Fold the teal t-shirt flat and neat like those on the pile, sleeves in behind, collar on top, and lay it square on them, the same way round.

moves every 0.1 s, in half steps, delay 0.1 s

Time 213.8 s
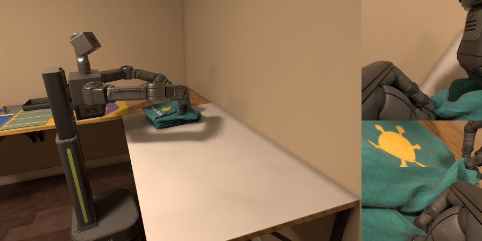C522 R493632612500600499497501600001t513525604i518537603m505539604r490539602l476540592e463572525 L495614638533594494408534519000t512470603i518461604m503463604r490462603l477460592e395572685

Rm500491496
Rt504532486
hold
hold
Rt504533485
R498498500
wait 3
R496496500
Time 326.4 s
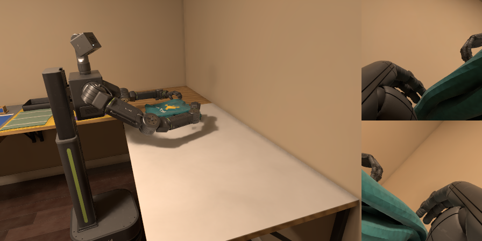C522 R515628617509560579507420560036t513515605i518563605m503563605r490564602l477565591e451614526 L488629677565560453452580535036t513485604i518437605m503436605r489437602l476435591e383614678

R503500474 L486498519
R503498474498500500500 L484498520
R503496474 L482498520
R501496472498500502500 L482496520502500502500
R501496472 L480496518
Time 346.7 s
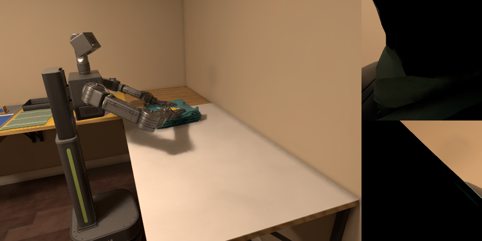C522 R486645615523587543542451577024t542588562i523621581m504628586r485622581l467603571e454601506 L468645658547587488415548522024t542412562i522379581m504371585r485378582l467397572e362597697

R498454498m500500499 L498454500l500500499
R496452498t503500501i500501499m500501499 L498450498t503501500l500499500e503460510
R496454498t503499500 L496452498t504501500
R496462498t503499500 L496460498t504501500
R492470495 L490468497
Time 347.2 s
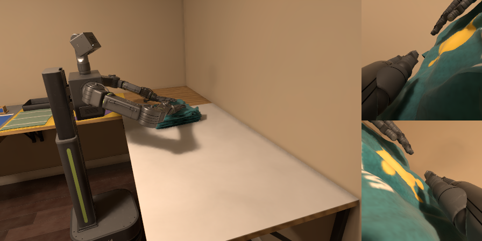C522 R486636615523588542542452577025t545587562i522621581m504629586r485622581l467603571e456595505 L468636658547587488415549522024t545413562i522379581m504371585r485378582l467396571e362590699

R479476490t501500500 L479476492
R462482482e494492477 L461480486
R445486472e489498469 L444486478
R435490467e486502464 L432490475
R431492465e484504464 L428494472
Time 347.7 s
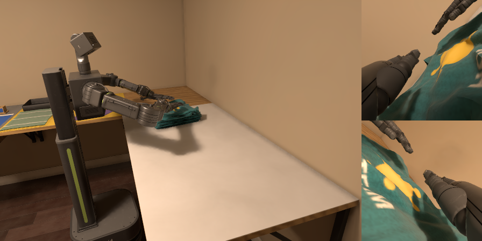C522 R480632612523588542542452577025t547587562i522621581m504629586r485622581l467603571e455593502 L461632655547587488415549522025t547413562i522379581m504371585r485378582l467396571e358587700

R433496467 L428496472
R433500467 L430500473
R435506469 L432506473
R439508471 L438510475
R448512476 L446512478
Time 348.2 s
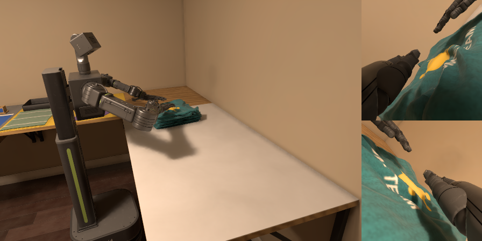C522 R467632605524588542542452577025t547587562i522621581m504629586r485622581l467603571e451595494 L448631650547587488415549522025t547413562i522379581m504371585r485378582l467396571e347588701

R462514482 L459514484
R475520487 L473520489
R485528492 L485528492
R492534495 L490534495
R494536497 L494536495
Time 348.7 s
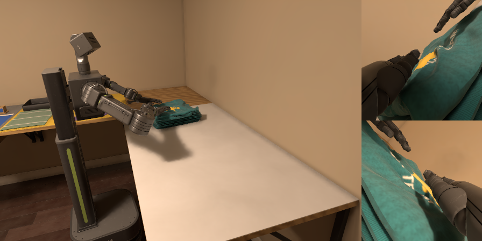C522 R461635603523588542542452577025t547587562i522621581m504629586r485622581l467603571e448598491 L441635648547587488416549522025t547413562i522379581m504371585r485378582l467396571e341590700

R496532498 L496532498
R496520500 L496522498
hold
hold
R498500498
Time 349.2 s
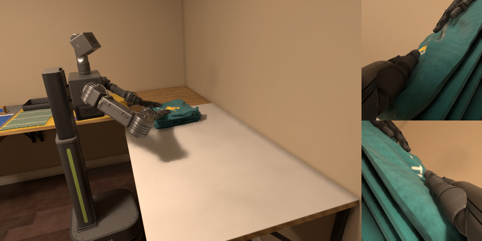C522 R460641602523588542542452577025t547587562i522621581m504629586r485622581l467603571e447602491 L440641647547587488415549522025t547413562i522379581m504371585r485378582l467396571e341593700

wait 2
R500502498 L500500500
R500504500 L500504500
R500506500 L500506500
R498506500 L498506500
R498506498 L498506500
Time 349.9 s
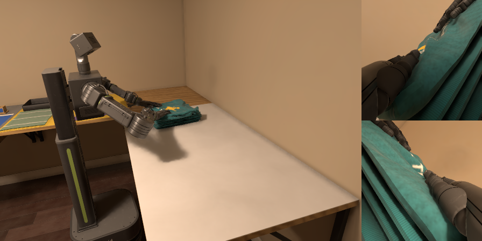C522 R460641602523588542542452577025t547587562i522621581m504629586r485622581l467603571e447602491 L441641647547587488415549522025t547413562i522379581m504371585r485378582l467396571e342593700

R498508498 L498508498
R498508498 L498508498
R498508498 L500508498
R498506498 L500506500
R498508498 L498506500
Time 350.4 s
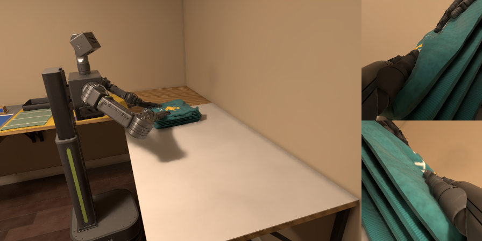C522 R460643602523588542542452577025t547587562i522621581m504629586r485622581l467603571e446603491 L441643647547587488415549522025t547413562i522379581m504371585r485378582l467396571e342594699

R500508498 L498508500
R500508498 L498508500
R500508498 L498508498
R498508498 L498508500
R498508498 L498508500
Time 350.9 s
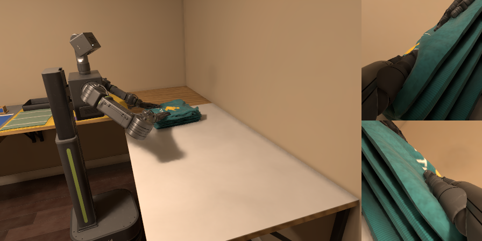C522 R460645602523588542542452577025t547587562i522621581m504629586r485622581l467603571e446604491 L440644647547587488415549522025t547413562i522379581m504371585r485378582l467396571e342595699

R498508498502498498500 L500508500
R500508500e502498502
Re502498502
R500498500500500500500e500500500 L500498500
hold
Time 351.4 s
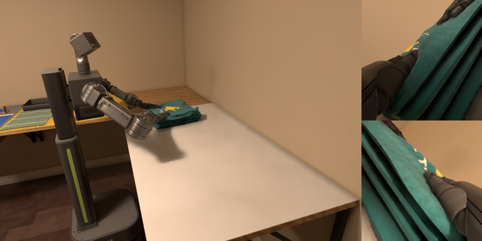C522 R460645602524587543541451577025t546588562i522621581m504629586r485622581l466603571e446604491 L440645648547587488415549522025t547413562i522379581m504371585r485378582l467396571e342596699

Rr500500501
L498500498l500500499
Rt501499501
Rl500500501 Ll500501500
hold
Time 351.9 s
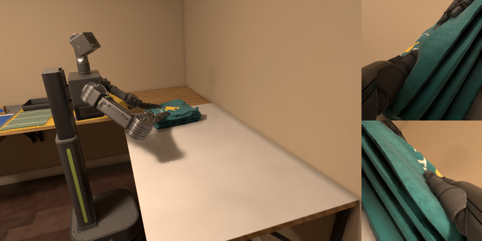C522 R460645602524587542542452577025t547587563i522621581m504629586r485622582l466603571e446604491 L440645647547587488415549522025t547413562i522379581m504371585r485378582l467396571e342595699

L500498500l500500501
R498488498l500500501 L500486500t499500501l500500501
R500472498l500501499 L500472500
R500456500 L498456498t498500501
R500446500t500500499 L498446498t499500500
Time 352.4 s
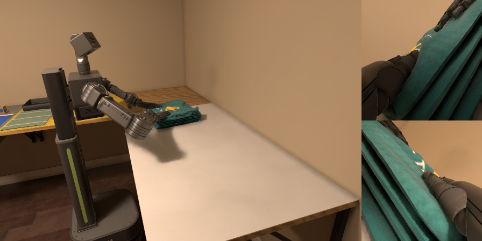C522 R460643602524587542542452577026t547587563i522621581m504629586r485622582l467603572e446604491 L441643648547587488415549522025t546413563i522379581m504371585r485378582l467397572e342594699

R498438500500500502500t500501499 L498438498t501500500
R498432498 L498434498500500502500
R498426496496500504500 L498428502501498506500
R501424492491502505500t499500500 L495424506503498510500
R502420484487502509500e520432498 L489420511505498515500
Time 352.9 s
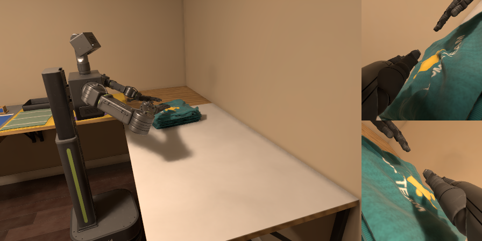C522 R460630602522588541542453577025t547587562i522621581m504629586r485622582l466604570e448597490 L441630648546588488414547521025t547413563i522379581m504371585r485378582l467397572e341588701

R502418478485502508500e517426492 L484416516504498517500
R503414468483502510500e510422485 L480414522504498519500t500500499
R504412462483502510500e502424480 L475412526504498519500
R506410458483502510500e497424476 L473410529504498521500
R507408456483502510500 L473408531504498521500
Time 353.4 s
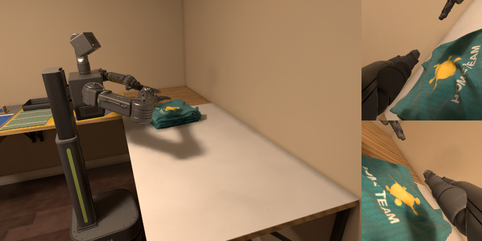C522 R461614596517594531546465581025t547587562i522621581m504629586r485622582l466604570e451583489 L437614652535593492409536521025t546413562i522380581m504371585r485378582l467397572e338578702

R506408458483502510500 L473408531504498521500
R504406460483502510500 L473408529504498521500
R502408462483502510500 L475408528504498519500
R502408464483502510500 L475408524504500519500
R502412466485502510500 L478410522504500519500
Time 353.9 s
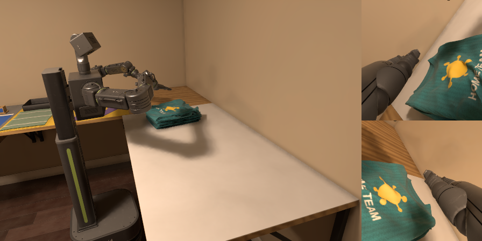C522 R463595588511597519550478584025t547587562i522621581m504629586r485622582l466604570e449570485 L432595659522597496405522520025t547413562i522380581m504371585r485378582l467397572e335572702

R501412468485502508500 L478414520504500519500
R501416470487500509500 L478418520502500516500
R501420472487500509500e497456506 L480420518503500514500e522470498
R501426474487500509500e495454506 L480424518503498514500
R499430474487502507500e491448505 L482428516505498515500
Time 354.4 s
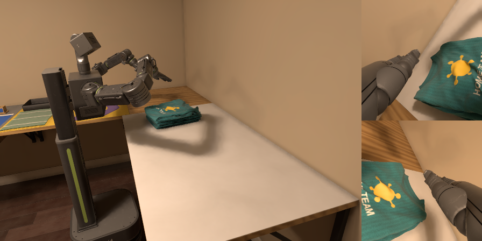C522 R463578581505599510551489585025t547587562i522621581m504629586r485622582l466604570e449561485 L427578663511599497403511521025t547413562i522380581m504371585r485378582l467397572e339567702

R499436476489502507500e489450505 L482436516503498512500e520466498
R498440478489500505500e488450503 L484440514503500512500e513460495
R500446480491500505500e488454503 L487446513503500510500e501450492
R500454484492500503500e486458503 L487454509503500508500e495446489
R499468488 L491468505e493460491
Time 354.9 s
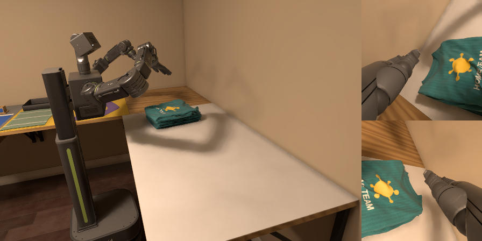C522 R463566577501600502552498585025t547587562i522621581m504629586r485622582l466604570e446551486 L424566667502600499402502520025t547413562i522380581m504371585r485378582l467397572e342560701

L494482503
hold
hold
hold
hold
R500510502502502498500e496496498 L505510492500498498500
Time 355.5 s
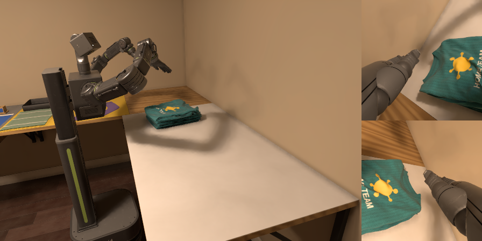C522 R463563576500600500552500585025t547587562i522621581m504629586r485622582l466604570e445548486 L423563668500600500402500520025t547413562i522380581m504371585r485378582l467397572e341555700

R501522506504504496500e495496493 L513522487498498496500e498498500
R505534511506506497500e495500491 L522536484499498492500e498500500
R505542515509508495500 L528542481499498490500
R506548515509508493500 L530548479499498488500
R506552517509510491500 L533552475497498488500
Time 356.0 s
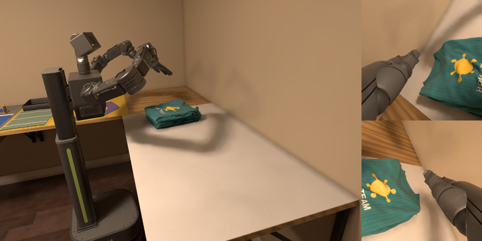C522 R464569578502600503555496583025t547587562i522621581m504629586r485622582l466604570e444547485 L427569665504600500402504519025t547413562i522380581m504371585r485378582l467397572e340555700

R508558519511510491500 L537556474497498488500
R508562521511510491500 L539560472497498486500
R508566521511510491500 L541564470497498486500
R508568521513512489500 L544568468498496484500
R508572523513512489500 L546570467496496483500
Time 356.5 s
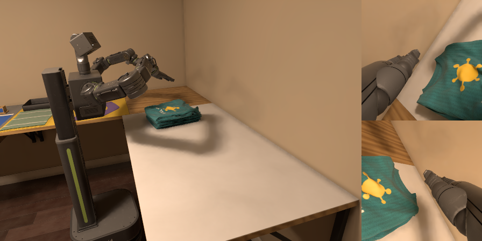C522 R466580582508599509560488579025t547587562i522621581m504629586r485622582l466604570e446552484 L435579661512599498402512517025t547413562i522380581m504371585r485378582l467397572e343557701

R507574525513512489500 L548574467496496483500
R509578527513512489500 L550576467496496481500
R509580527513514489500 L550578465498496482500
R509580527515514488500 L552578463498496482500
R507580527515514488500 L552580461498498482500
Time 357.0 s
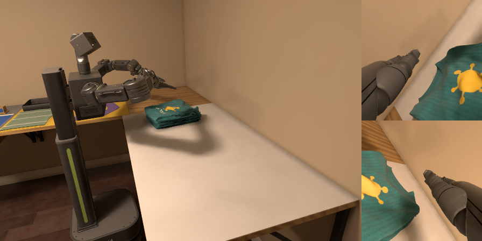C522 R469597588517597518566475571025t547587562i522621581m504629586r485622582l466604570e449559487 L446596654524597497404525514025t547413562i522380581m504371585r485378582l467397572e350561701

R507580527513512487500 L552580461498498482500
R507580529513514487500 L552578461498496482500
R509580531511514487500 L557576460498496482500
R509578533511514487500 L561574456498494484500
R509576533509512487500e523554549 L561572456498496484500e577556476
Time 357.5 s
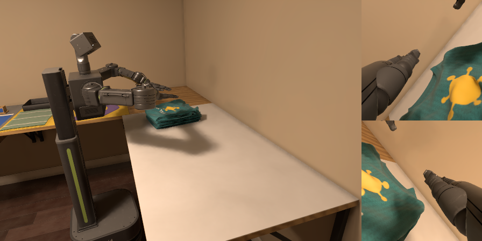C522 R471611593526593524569464563025t547587562i522621581m504629586r485622582l466604570e454570493 L457610647534594496407535512025t547413562i522380581m504371585r485378582l467397572e363569700

R507574531509512489500e519552548 L559570458498494484500
R505570525509512489500 L552568463500496484500
R502568520507510489500 L542566468499494486500
R501564512507508491500 L529564477499496488500
R499560506505506492500 L518562486499496490500
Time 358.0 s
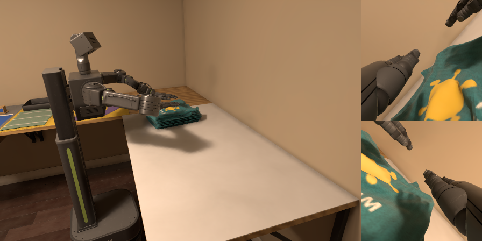C522 R474628600536589527571454553025t547587562i522621581m504629586r485622582l466604570e458581502 L469626638545589496411545508025t547413562i522380581m504371585r485378582l467397572e376581696

R498556502 L507562495
R498552500e499528514 L502558498
R498548500 L500556500
R498542500 L498550500
R498528498 L498534500e503520492
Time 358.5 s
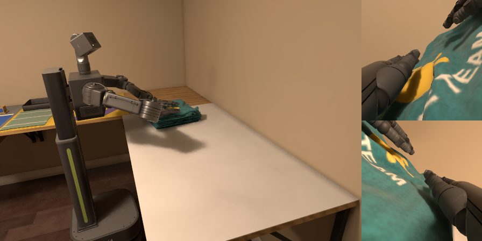C522 R474639601539588528571452551025t547587562i522621581m504629586r485622582l466604570e458589505 L471638637548588496412548507025t547413562i522380581m504371585r485378582l467397572e378591693

R498514498 Le502508496
L498504498
hold
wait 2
R498500500 L498500500
R498504500 L498504500
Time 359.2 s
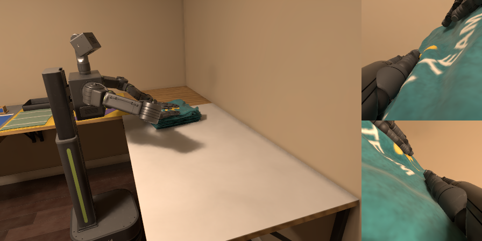C522 R474642600539588528571452551025t547587562i522621581m504629586r485622582l466604570e457591506 L471642637548588496412548507025t547413562i522380581m504371585r485378582l467397572e378594692

R498506500 L498506500
R498508500 L498508500
R498508500 L498506500
R498508500 L498508500
R498508500 L498506500
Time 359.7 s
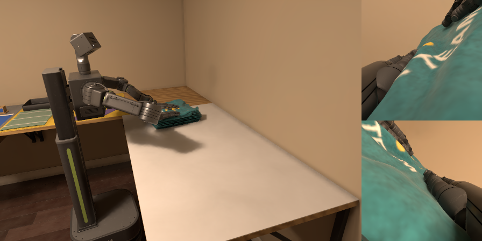C522 R474643601539588528571452551025t547587562i522621581m504629586r485622582l466604570e457592506 L471643637548588496412548507025t547413562i522380581m504371585r485378582l467397572e378595692

R498506500 L498506498
R498506500 L498504498
R498506500t500500501
L498502500
L498504500
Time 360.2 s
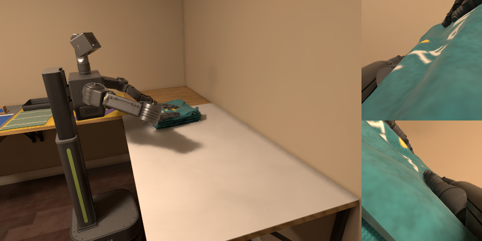C522 R474644601539588528571452551025t547587562i522621581m503629586r485622582l466604570e457593506 L471644637548588496412548507025t547413562i522379581m504371585r485378582l467397572e378595691

hold
R500504498r500500499 Lt500500501
L500502500m500500501
Rm501499500
R498504500 L500504500
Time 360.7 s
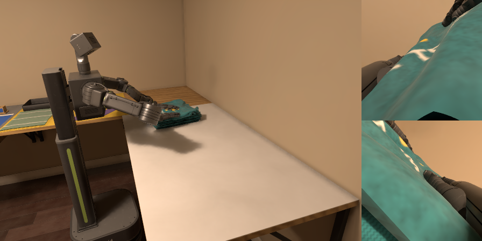C522 R474645600539588528571452551025t547587563i522621581m503629585r485622581l466604570e457593506 L471645637548588496412548507025t547413563i522379581m504370585r485378582l467397572e378596691

Rr500500501
R498504500 L498504500m500501501
Rm500499501r500499501
R500504500t500500499m500499502 Lt499500500m500502501
R500506500 L500504500
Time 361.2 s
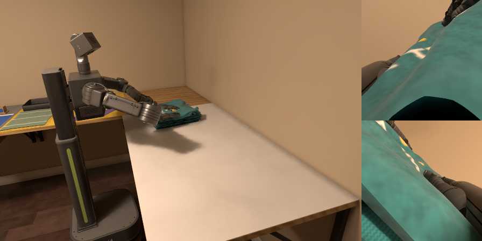C522 R474645601539588528571452551025t547587563i522621581m504629585r485622582l466604570e457593506 L471645637548588496412548507025t547413563i522379581m504371585r485378582l467397572e378596691

hold
Lt500500499
Lt501500499m500501502
Rt501500501r500499501 Li500501501
Ri501499500 Lt501500500
Rt501499501r499499501
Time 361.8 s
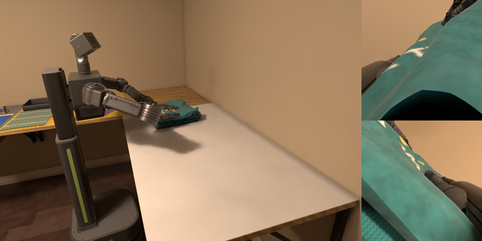C522 R474645601539588528571452551025t546588562i522621581m504629585r485622581l466604570e457593506 L471645637548588496412548507025t546413562i522379581m504371585r485378582l467397572e378596691

Rm500498502
hold
Rr500500501
L498502500
Rt501499500m500499501 Lt500501501
R498496500 L498496500
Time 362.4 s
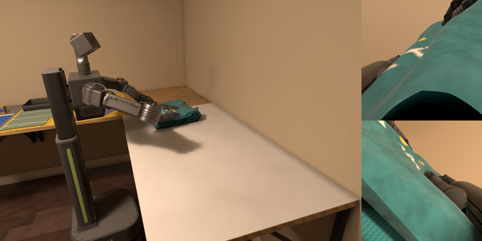C522 R474645601539588528571452551024t546587562i523620581m504628586r485622582l466604570e457593506 L471645637548588496412548507024t547412562i522380581m504371586r485378582l467397572e378596691

R498484500 L498484500500500498500
R498470500t500500501 L498468500
R498456500t501500500 L498456500
R498450500t499500500m500501500r500500499 L498450498t500499500m500500499
R498448500t500501500i499500500 L498450498500500498500m500499499
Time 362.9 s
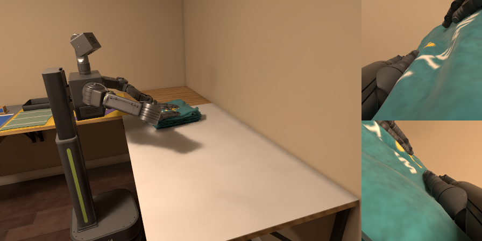C522 R474642601539588528571452551024t547587563i523620581m504628587r485622583l466604570e457592505 L471642637548588496413548507025t547413563i522380582m504372587r485378582l467397572e378595692

R500456500e506472499 L500456500i500499500
R506464503500498498500m500501499 L501466506500498498500
R517474508500496500500m500501498 L504474517
R533480515500494500500 L511480531500496500500
R550484525500492500500 L519482550500494500500i500500499e493476509
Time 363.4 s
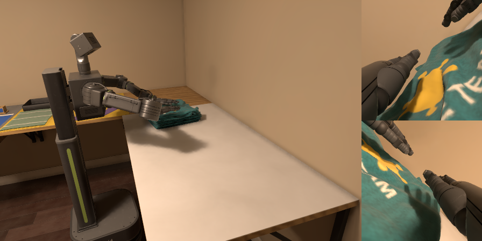C522 R475634601539588528571452552025t547587563i522620581m504629585r485622581l466604570e458587505 L471634638549587497413549506025t547413563i522379581m504371586r485378582l467397572e378591693

R563486533500492500500m500501498 L525486565500494500500e493472509
R573490536500492500500m500501499 L528490575500494500500i500500499e489480509
R575492536500492500500m500502498 L528492577500494500500e491482507
R577496536502490498500m500502497 L528496577500494500500i500500501
R576498538502490498500m500502497 L530498578500494500500
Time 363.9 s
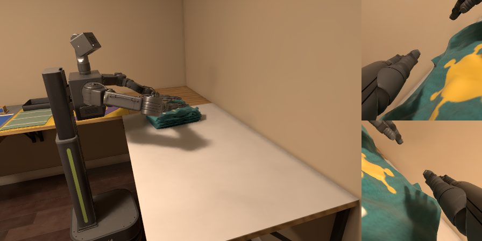C522 R487631607537588530568452556024t547587563i522620581m504628587r485622581l466604570e459583508 L476631650549587498413549503025t547413563i522379581m504371586r485378582l467397572e375586695

R577502536502490498500e510492539 L530502578500494498500
R575504536500492500500m500501498 L530504576500494498500i500501500
R569508533500492500500 L527508569500494498500
R557510528500492500500 L522510557500494500500
R542514521502492498500 L516514540
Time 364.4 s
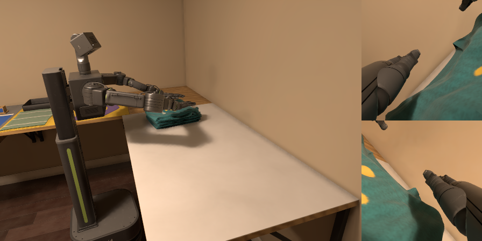C522 R502632615535588532564452560024t547587563i522620581m504627588r485622581l466604570e461582515 L483632666549587500413549500024t547413563i522380582m504371586r485378582l467397572e375585696

R525518511 L510516523500496500500
R512524503 L503524510
R504532500500498500500 L500532502
R500538498 L498538498
R498544500 L500542498
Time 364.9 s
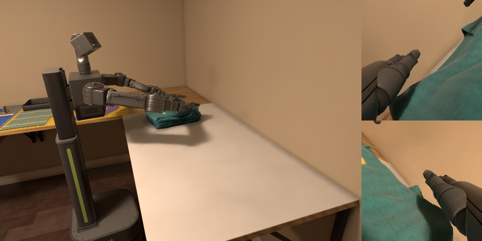C522 R508635618534587534562452562023t547587563i522620581m504627589r485622581l466604570e461585519 L485635671549587501413549497025t547413563i522380581m504371586r485378582l467397572e376587695

R498536500 L500536498
R496524498
R498510498 L498510500
hold
hold
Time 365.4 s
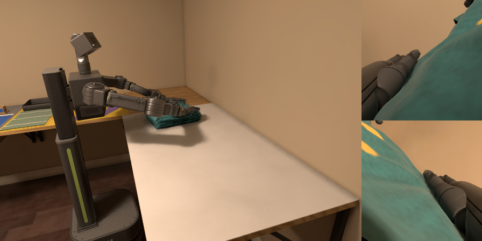C522 R508643618534588534562452562023t547587563i522620581m504627589r485622581l466604570e461590520 L485642671549587501413549497025t547413563i522380581m504371586r485378582l467397572e376592694

hold
L498498498
hold
R498502498 L498500498
R498504498 L498504500
R498508498 L498506500
R498508500 L498506498
